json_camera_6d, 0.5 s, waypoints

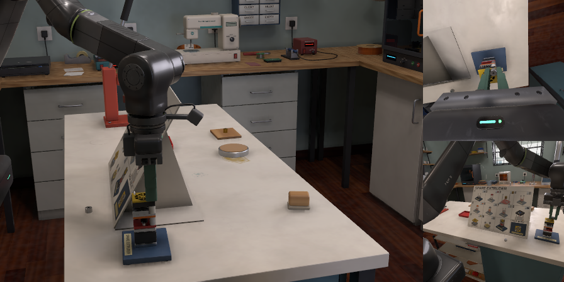R -112 96 1043, 2 96 29, 11 29 -95, 14. Base. Camera 519, -2 -96 -29
{"arm": {"position": [-0.112, 0.096, 1.043], "rotation": [0.994, -0.048, 0.095, 0.105, 0.291, -0.951], "gripper": 0.014}, "base": [0.000, 0.000, 0.000]}

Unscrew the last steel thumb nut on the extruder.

{"arm": {"position": [-0.112, 0.096, 1.043], "rotation": [0.286, -0.287, 0.914, 0.958, 0.071, -0.277], "gripper": 0.010}, "base": [0.000, 0.000, 0.000]}
